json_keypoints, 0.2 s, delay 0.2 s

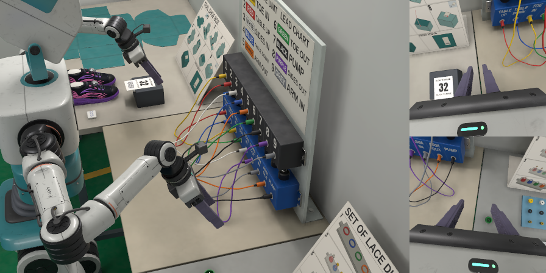R 450 -378 1022, 50 -1 -87, -2 -100 0, 76. L 463 361 1021, 50 -1 -86, -2 -100 0, 26. Base. Camera 144 -1413 2047, 22 78 -58, 96 -28 -2
{"right": {"points": [390.5, -377.5, 1126.0, 451.0, -330.7, 1022.0, 449.3, -426.3, 1021.9]}, "left": {"points": [402.5, 362.4, 1124.7, 462.6, 337.9, 1021.1, 463.3, 384.1, 1020.9]}, "base": [0.0, 0.0, 0.000]}

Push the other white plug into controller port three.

{"done": true}
